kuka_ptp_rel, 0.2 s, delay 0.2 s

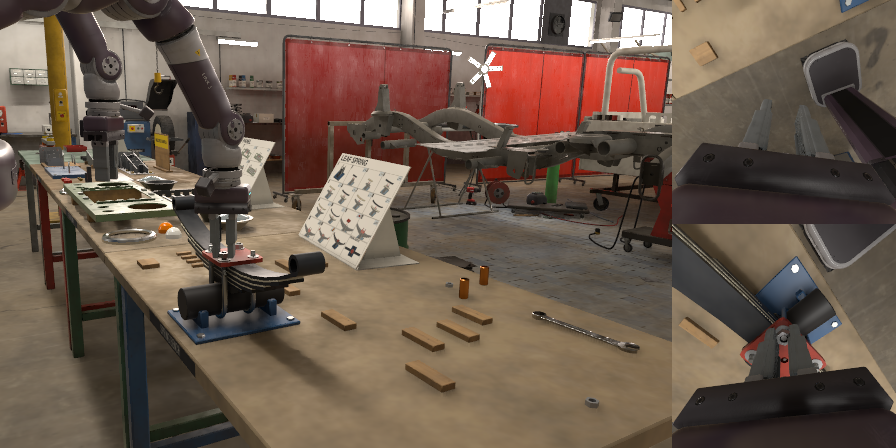R joints -23 48 23 76 0 32 -38, 481 -9 152, 0 0 -100, -87 50 0, 16. L joints 21 1 44 107 -1 29 126, 337 297 265, -1 0 -100, -55 -84 0, 32. Torso joints 859. Base. Camera 106 -1016 425, 51 83 -20, 85 -52 2

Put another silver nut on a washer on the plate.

R: PTP_REL {A1 0.05, A2 0.33, A3 -0.19, A4 -0.47, A5 0.16, A6 0.76, A7 23.46}
R: GRIP(0.0)
